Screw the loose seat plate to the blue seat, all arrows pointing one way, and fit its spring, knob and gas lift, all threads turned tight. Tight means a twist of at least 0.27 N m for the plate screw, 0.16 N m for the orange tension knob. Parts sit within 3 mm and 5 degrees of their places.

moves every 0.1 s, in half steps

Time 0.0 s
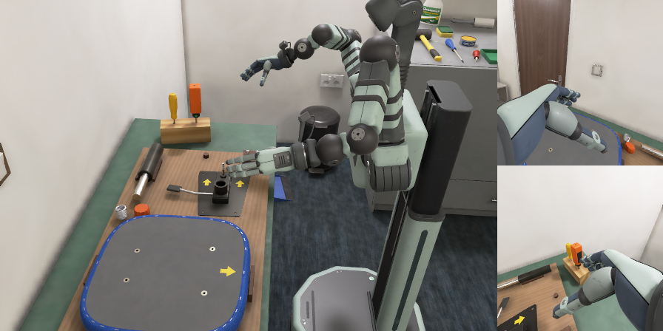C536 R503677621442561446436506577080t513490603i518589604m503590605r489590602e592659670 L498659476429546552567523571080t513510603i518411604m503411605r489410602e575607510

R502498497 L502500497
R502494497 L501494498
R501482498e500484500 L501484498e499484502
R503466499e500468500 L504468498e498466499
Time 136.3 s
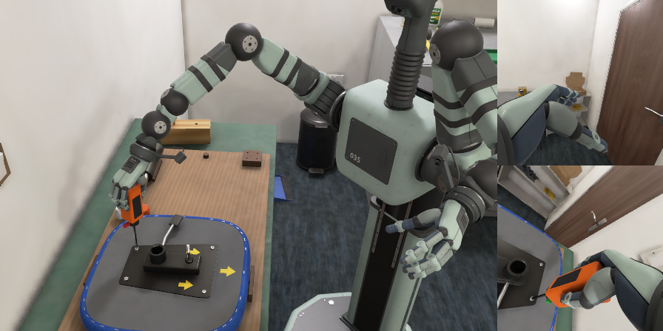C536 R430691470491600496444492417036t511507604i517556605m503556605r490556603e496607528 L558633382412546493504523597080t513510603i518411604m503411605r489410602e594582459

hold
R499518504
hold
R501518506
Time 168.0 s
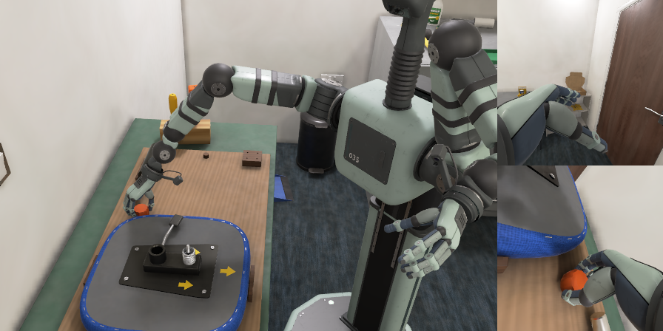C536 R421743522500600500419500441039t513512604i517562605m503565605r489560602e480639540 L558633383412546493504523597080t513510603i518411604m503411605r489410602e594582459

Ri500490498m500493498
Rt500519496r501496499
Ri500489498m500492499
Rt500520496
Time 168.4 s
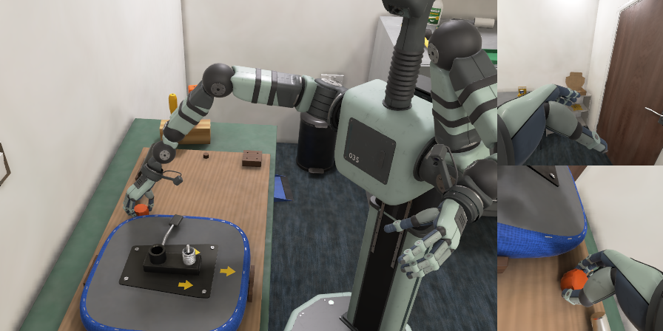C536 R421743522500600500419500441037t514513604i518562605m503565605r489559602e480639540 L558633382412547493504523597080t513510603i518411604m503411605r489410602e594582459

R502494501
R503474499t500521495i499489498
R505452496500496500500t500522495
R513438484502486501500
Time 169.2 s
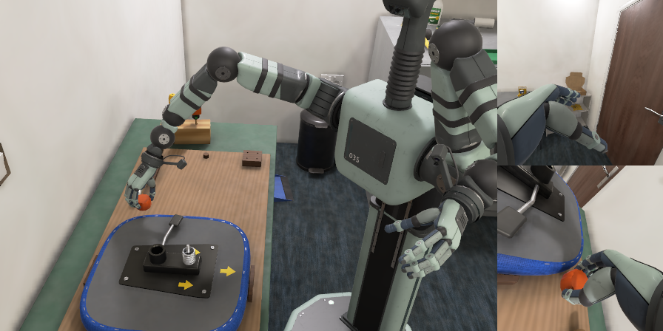C536 R426727515500600500435500424037t514513604i518561605m503564605r489559602e484626538 L558633382412546493504523597080t513510603i518411604m503411605r489410602e594582459

R533464457500462500500
R533464457502460501500
R533464457500460500500
R533466457500462500500
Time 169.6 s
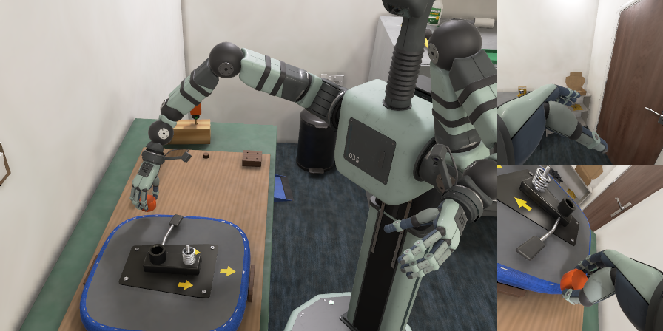C536 R432720506500600500459500409037t514513604i518561605m503564605r489559602e486622535 L558633382412547493504523597080t513510603i518411604m503411605r489410602e594582459

R531466456500462500500t499522495m501492498
R534468455500462500500
R534472455500462500500
R533474457500462500500
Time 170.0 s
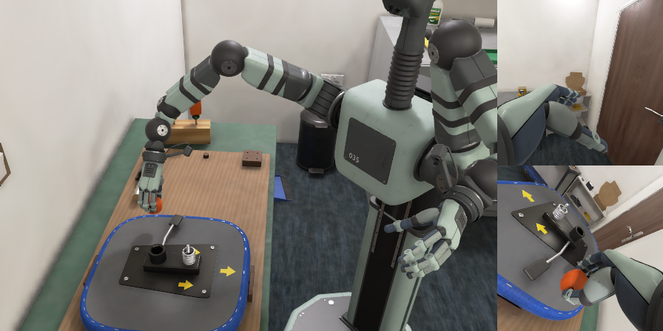C536 R439714497500600500486500401037t513513604i518561605m503564605r489559602e487619531 L558633382412546493504523597080t513510603i518411604m503411605r489410602e594582459

R532474459501462498500
R532476459501462498500
R533478457500460500500
R534480455500460500500
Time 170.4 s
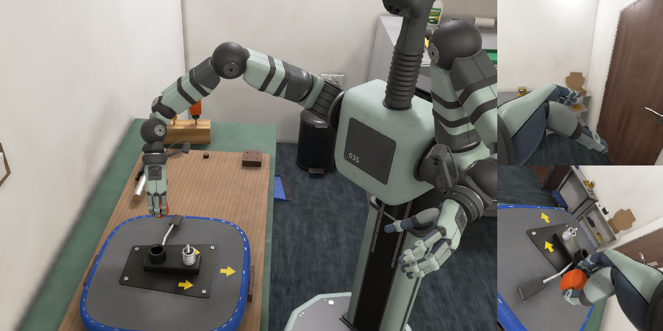C536 R445709488501600500514500401037t513513604i518561605m503564605r489559602e488619527 L558633382412546493504523597080t513510603i518411604m503411605r489410602e594582459

R533482457500462500500
R533484457500462500500
R532486459502462501500
R532488459502462501500
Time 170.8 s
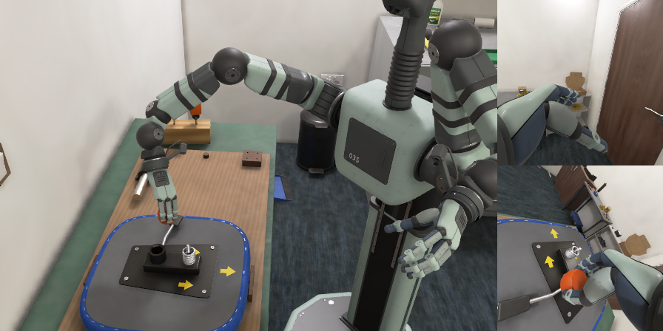C536 R452706479501600501541500409037t513513604i518561605m503564605r489559602e488621523 L558633382412546493504523597080t513510603i518411604m503411605r489410602e594582459

R533488457500462500500
R533490457500462500500
R533488457500462500500
R532488459500462500500
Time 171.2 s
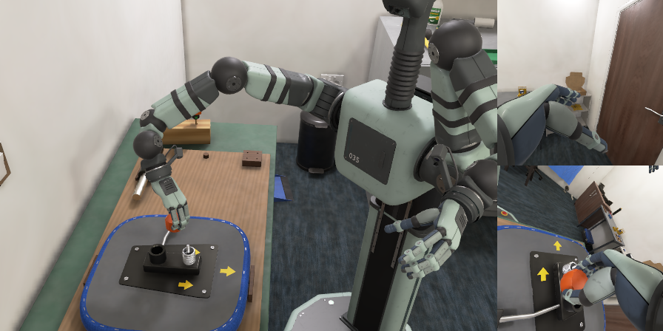C536 R457704471500600501562500422037t513513604i518561605m503564605r489559602e488626518 L558633382412546493504523597080t513510603i518411604m503411605r489410602e594582459

R531490460500462500500
R529494464500468500500
R525498473500474500500
R518508483500484500500
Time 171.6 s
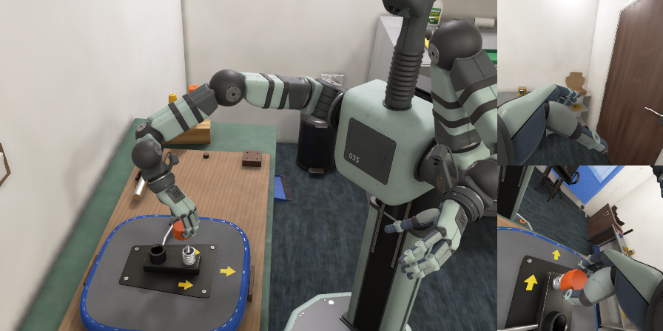C536 R463703463501600500580500440037t513513604i518561605m503564605r489559602e487632514 L558633382412546493504523597080t513510603i518411604m503411605r489410602e594582459

R510518492500492500500
R507514497
R504506501
hold
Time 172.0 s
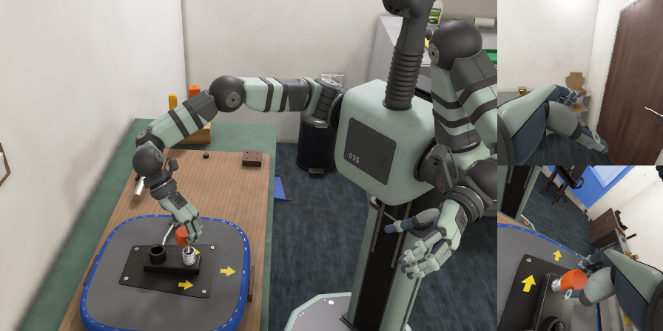C536 R464706461501600500583500445037t513513604i518561605m503564605r489559602e486635513 L558633382412546493504523597080t513510603i518411604m503411605r489410602e594582459

hold
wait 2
R504498505
hold
hold
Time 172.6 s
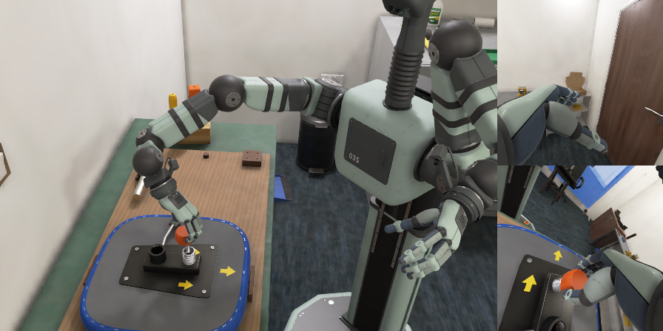C536 R464705462501600500583500445037t513513604i518561605m503564605r489559602e487635513 L558633382412546493504523597080t513510603i518411604m503411605r489410602e594582459

hold
R513502492
R523506484499500502500
R520506487
